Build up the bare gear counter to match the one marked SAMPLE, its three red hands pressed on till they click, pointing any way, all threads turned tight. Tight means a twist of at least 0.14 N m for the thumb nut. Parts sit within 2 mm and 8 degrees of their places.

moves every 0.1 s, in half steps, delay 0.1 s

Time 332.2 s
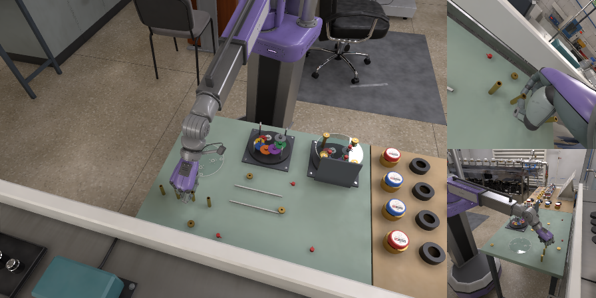C550 R463703372500600500462500407000t517536604i519558604m507533577r492529570l484530560e479648423

R543390524500472500500m500499496r500500496l500500498
R575390539501454498500
R604402554501436498500m500500497r500500497l500501499
R622420562501424498500
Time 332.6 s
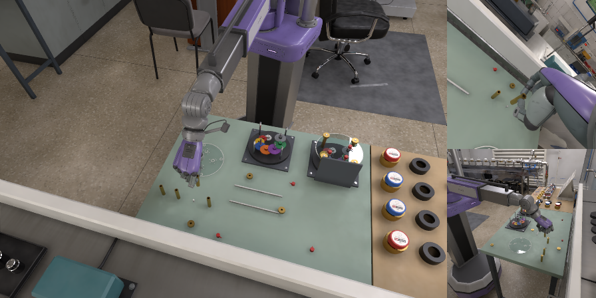C550 R470683376499600500478500402000t517537604i519558604m507531573r492528567l483530557e482632428

R627454564500420497500m500501498r500500497
R627480564500418497500
R627496564500418497500
R627498564501418498500
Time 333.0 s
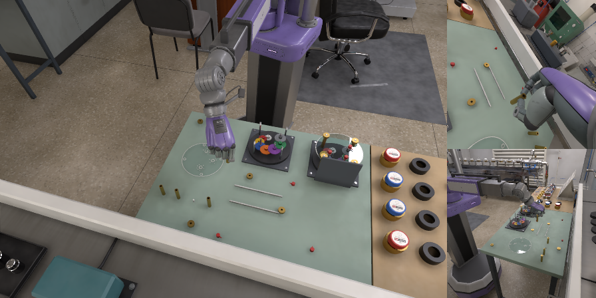C550 R495673388499600500531500405000t517537604i519558604m507532570r492528565l483531556e491623438

R629502565503418497500
R627510564503420497500
R623532563503422497500
R610548557503430497500
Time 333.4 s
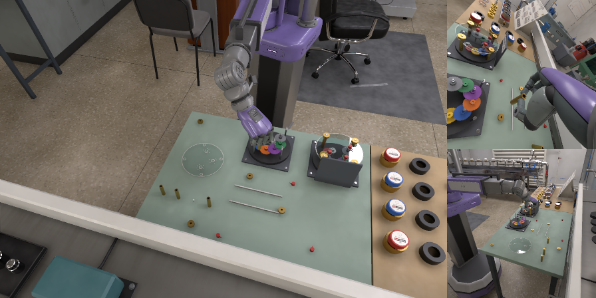C550 R521673401499600500576501435000t517537604i519558604m507532570r492528565l483531556e503623441

R582550543501448496500
R551540526500466497500
R523522513501484498500
R508508507501494498500
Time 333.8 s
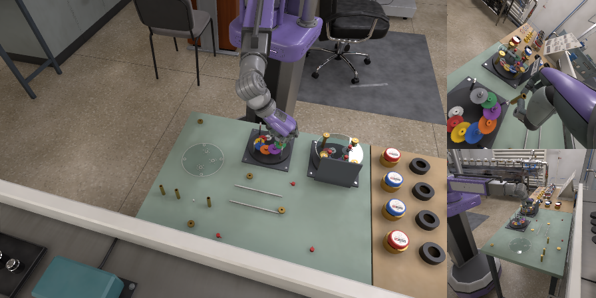C550 R538682409500600499595500468000t517537604i519558604m507532570r492528565l483531556e514631440

R500500503
hold
hold
hold
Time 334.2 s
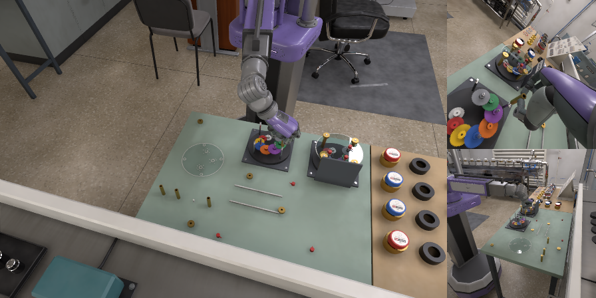C550 R539683410500600500595500470000t517537604i519558604m507532570r492528565l483531556e514632440

hold
R499500502
R500502500
R500506500
R499508502
R497510503
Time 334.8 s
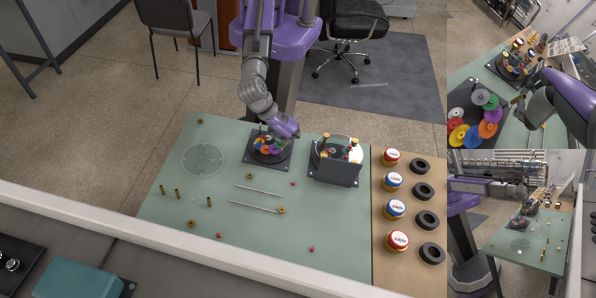C550 R539684409500600500595500470000t517537604i519558604m507532570r492528565l483531556e514632439

R499510502
R499506502
R499502502
hold
